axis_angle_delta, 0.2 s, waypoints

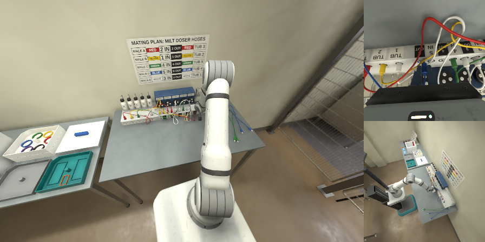R 704 -198 85, 73 -7 -68, 9 100 -1, 13. Base. Head -17 47. Camera 0 127 747, 65 -20 -73, -29 -96 0

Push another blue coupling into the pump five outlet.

position: 0.5 -0.7 0.4; gripper: 0.0
base: 0.0 0.0 0.0
head: 0.0 -0.2
